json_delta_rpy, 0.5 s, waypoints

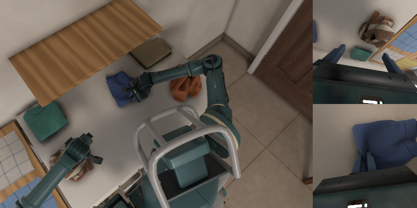R 504 -164 799, 32 25 -92, 94 -19 27, 14. L 393 198 988, 41 6 -91, -14 99 0, 110. Base. Camera 7 129 1891, 31 -30 -90, -68 -73 1

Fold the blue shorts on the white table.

{"right": {"position": {"x": -0.1, "y": -0.4, "z": -3.9}, "rotation": {"roll": -0.4, "pitch": 0.2, "yaw": -0.5}, "grip": 0.06}, "left": {"position": {"x": 0.1, "y": -0.4, "z": -0.5}}, "base": {"forward": -0.2, "left": 0.0, "turn_left": 0.0}}
